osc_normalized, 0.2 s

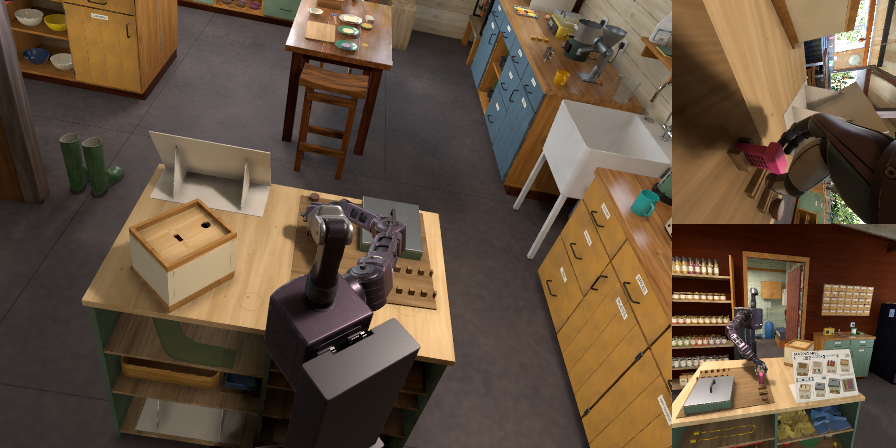R 614 -441 78, 48 -39 -79, 62 78 0, 34, tips 13 16 104, 20 62 105, 5 63 105, -8 34 55, -18 33 50. Base. Camera -471 508 1327, 54 -53 -65, -58 -80 17

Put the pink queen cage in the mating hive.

[0.000, 0.000, 0.000, 0.000, 0.000, 0.000, 0.36, -0.001, 0.026, 0.000, 0.000, -0.032, 0.000, 0.000, -0.030, -0.001, 0.000, 0.000, 0.000, 0.000, 0.000, 0.000, 0.000, 0.000, 0.000]
